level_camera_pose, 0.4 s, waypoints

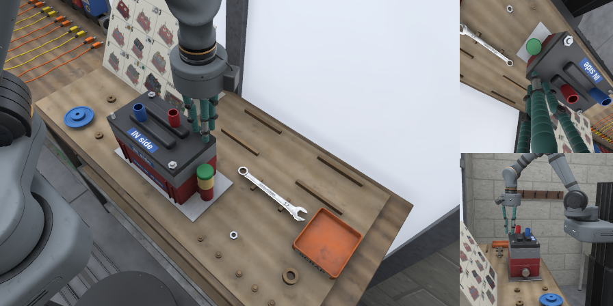R -46 516 439, 0 100 0, -75 0 -66, 27. Base. Camera 1560, 2 81 59, 100 -2 0
R489629360500600500425500434027 B500500500

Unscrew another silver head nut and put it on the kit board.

R488629360501600500403501524027
